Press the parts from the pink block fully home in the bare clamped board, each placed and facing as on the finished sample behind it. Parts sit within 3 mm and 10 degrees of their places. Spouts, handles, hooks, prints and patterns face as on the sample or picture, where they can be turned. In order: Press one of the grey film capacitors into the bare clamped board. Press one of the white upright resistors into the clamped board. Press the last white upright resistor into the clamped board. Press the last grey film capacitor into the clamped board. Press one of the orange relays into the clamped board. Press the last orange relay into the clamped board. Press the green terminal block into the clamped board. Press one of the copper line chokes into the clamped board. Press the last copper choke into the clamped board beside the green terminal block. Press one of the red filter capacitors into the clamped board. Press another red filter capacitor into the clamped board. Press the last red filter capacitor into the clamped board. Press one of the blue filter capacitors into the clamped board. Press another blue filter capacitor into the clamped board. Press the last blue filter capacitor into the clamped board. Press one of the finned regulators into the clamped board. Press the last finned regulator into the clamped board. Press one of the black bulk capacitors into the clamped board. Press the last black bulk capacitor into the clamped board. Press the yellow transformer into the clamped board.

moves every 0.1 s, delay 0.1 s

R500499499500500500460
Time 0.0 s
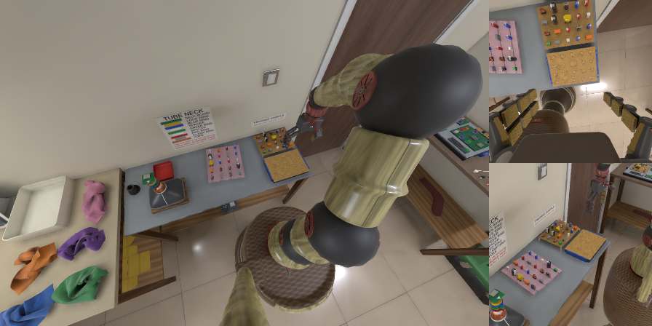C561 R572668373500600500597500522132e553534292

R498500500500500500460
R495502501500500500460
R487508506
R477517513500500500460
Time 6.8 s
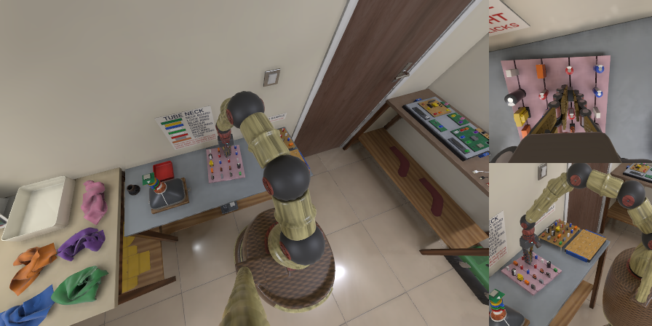C561 R475736401500600500599500517011e504585341

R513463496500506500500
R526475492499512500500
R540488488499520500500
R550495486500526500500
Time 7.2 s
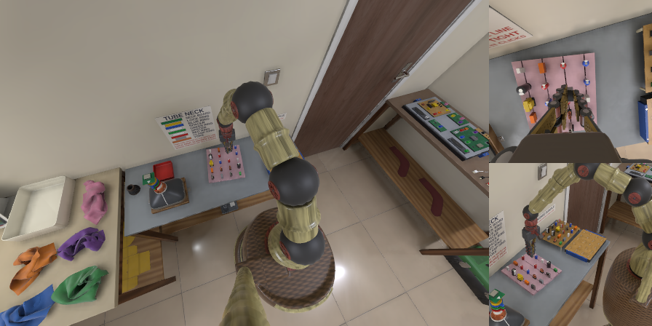C561 R481723399500600500600500508012e510574336

R555498483500530500500
R555499482500531500500
R555499483499530499500
R555499483499530499500
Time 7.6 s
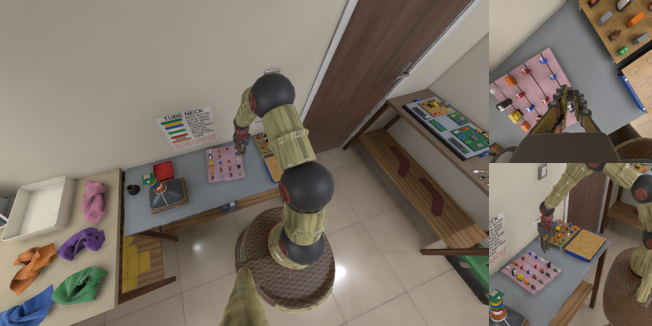C561 R502722392499600501594501466011e521567333

R555498483500530499500
R555498483500531499500
R555498483500531499500
R554500483499529499500
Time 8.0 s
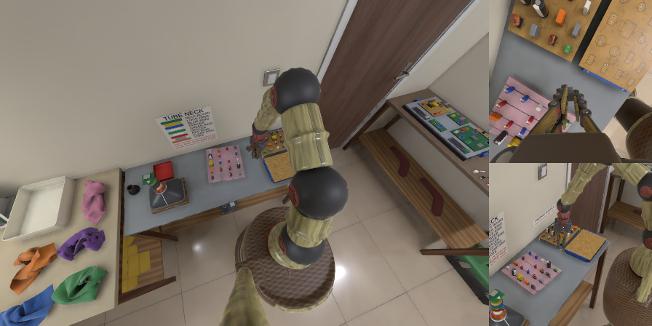C561 R525722385499600501570501428011e534562331

R549501486500525499500
R541504488500521499500
R526515492500513499500
R512525496500506499500
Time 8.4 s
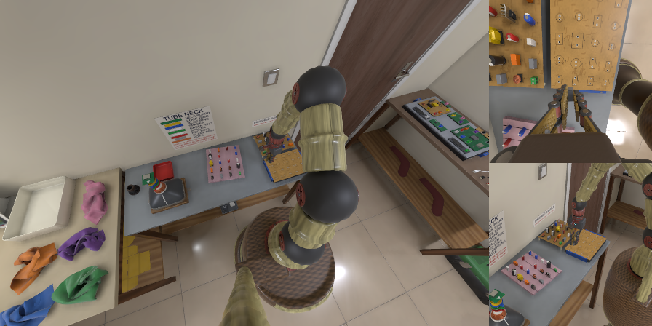C561 R545723379499600500537501407011e545561329

R503523499
R500514500500500500500
R500506498
hold
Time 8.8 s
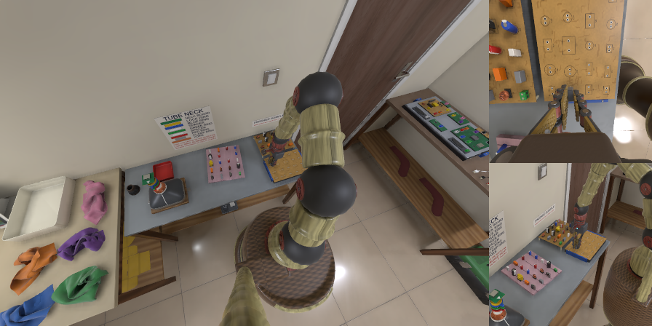C561 R549732378500600500532500405011e547567334

R500498499
hold
hold
hold
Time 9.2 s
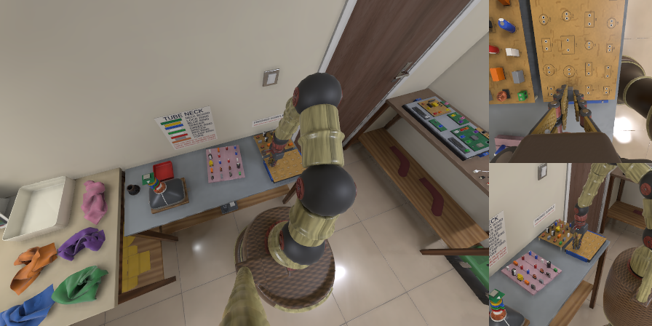C561 R548733378500600500532500405011e547568335

hold
R499498499
hold
hold
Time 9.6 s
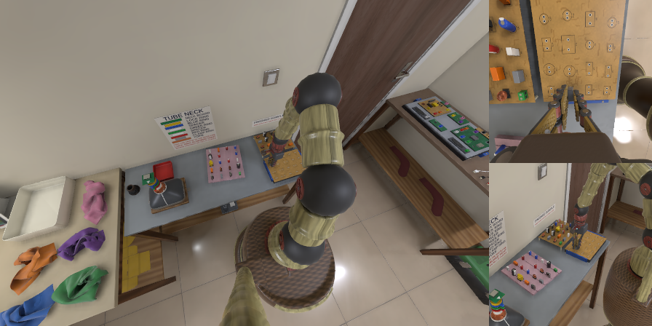C561 R548733378500600500532500405011e547568335

R500499499
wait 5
R499501499
R499503499
R499504499
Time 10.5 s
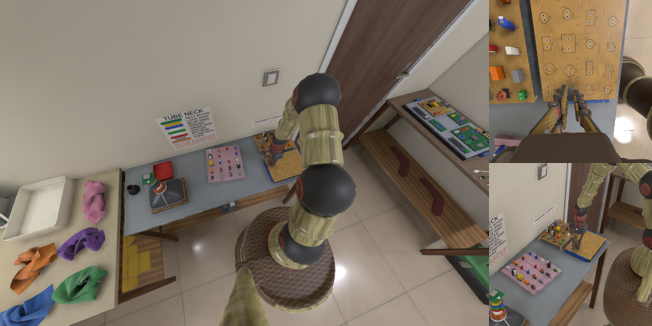C561 R548733378500600500532500405011e547568335

R500504499
R500505499
R500506498
R500510498
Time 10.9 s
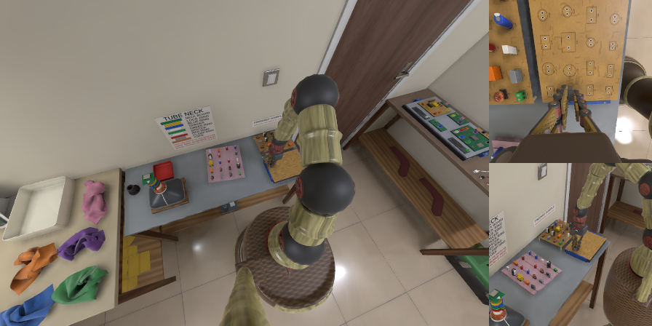C561 R548735379500600500532500405011e547570336

R500513497
R501514497
R501512496
R501513496
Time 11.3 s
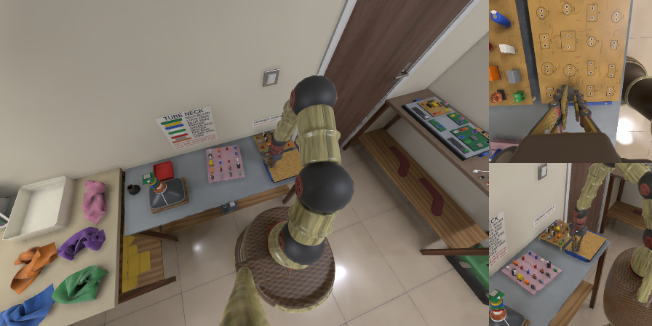C561 R548737379500600500532500405011e547571338

hold
hold
R501507497
R500502498
R500499498
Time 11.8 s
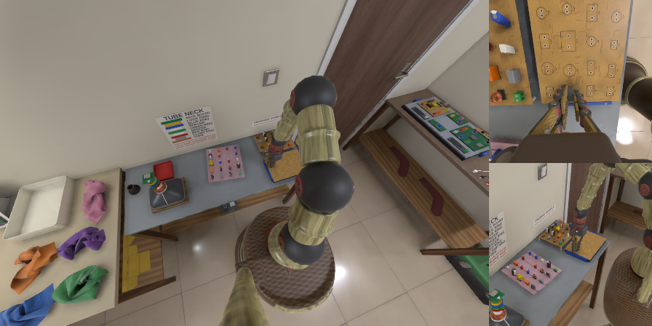C561 R548736379500600500532500405011e546571338

R500497499
hold
R500496499
hold
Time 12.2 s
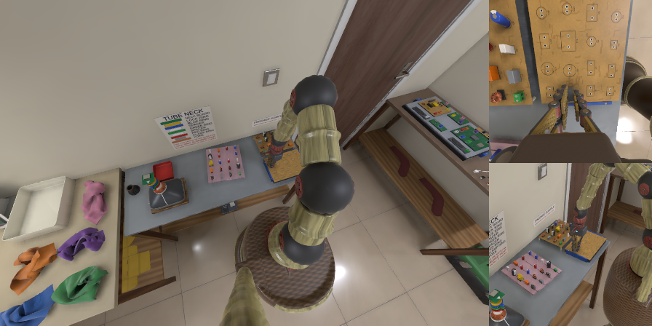C561 R547736378500600500532500405011e546571336

hold
R500497499500500500510
R500498499
hold
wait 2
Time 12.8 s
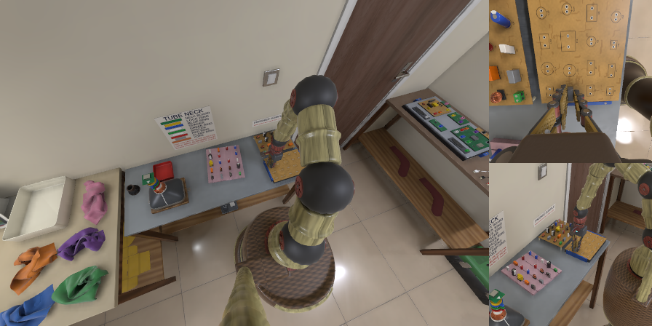C561 R547736378500600500532500405016e546571336

hold
hold
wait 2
R500492499
R499484499
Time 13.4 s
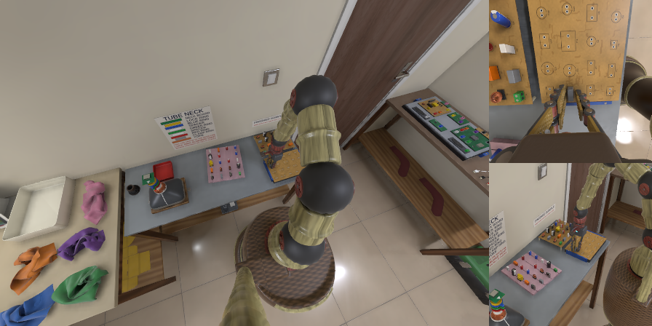C561 R547736378500600500532500405021e546571336

R497473500500498500500
R492468500500493500500
R481475504500484500500
R469488506500476500500
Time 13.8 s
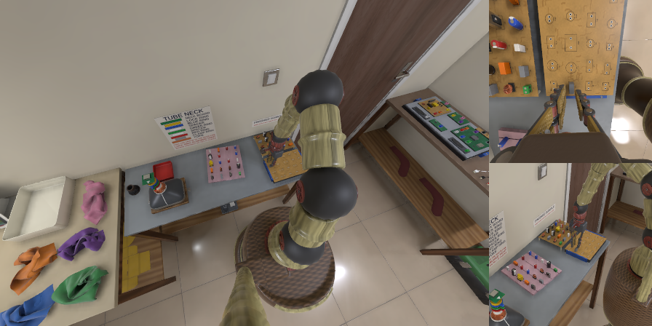C561 R546727378500600500536500407021e545563331

R458497509500470500500
R452499510500467500500
R451499510500467501500
R451498509500467501500
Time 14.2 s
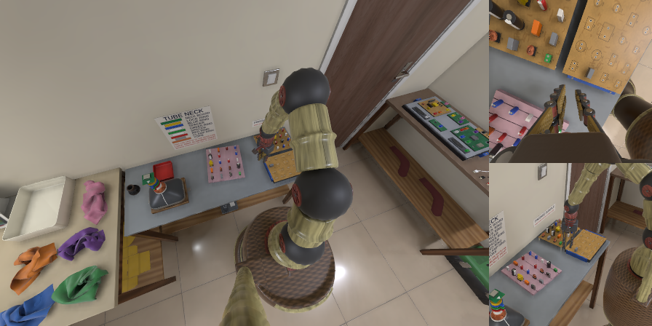C561 R529724383500600500571500430021e535563331

R452498510500466501500
R452498510500466501500
R453499510500466501500
R455500509500468501500
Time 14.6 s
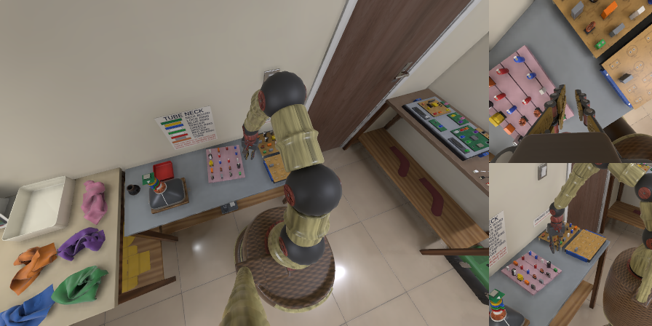C561 R509724387500600500596500473021e524566332

R464503508500473501500
R475507505500479501500
R488511502501488501500
R497511500501496501500
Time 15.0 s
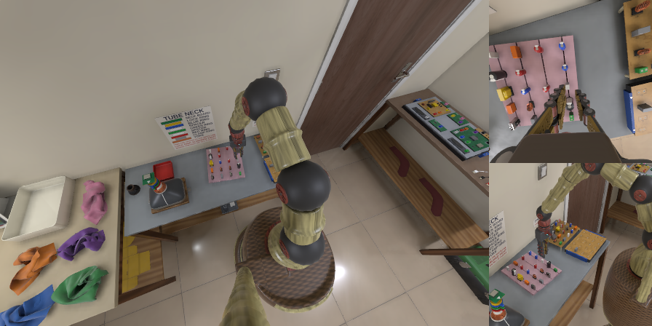C561 R493726391501600499599500514021e515571334

R501507499
R501501499500500501500
hold
hold
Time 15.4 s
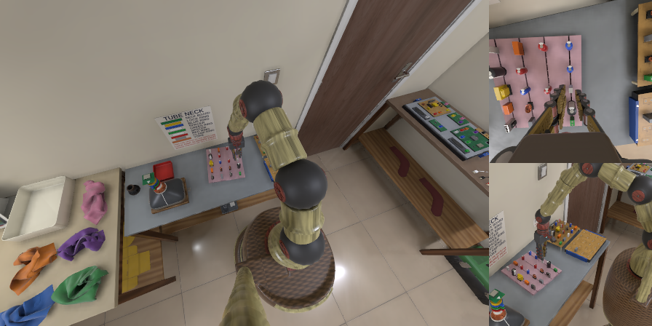C561 R491730391500600500598500518021e514573335

hold
hold
R502499500
R503498500
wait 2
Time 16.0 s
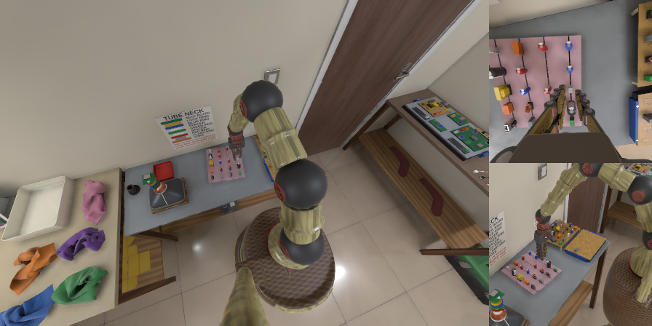C561 R492729391500600500598501518021e514573335

hold
R501503499
R501508499
R501513499
R501515499
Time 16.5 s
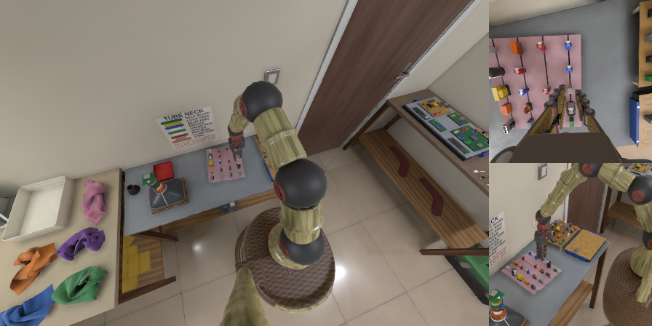C561 R492731391500600500598500518021e514575336

R501514499
R501510499500500500479
R501506500
R501503500
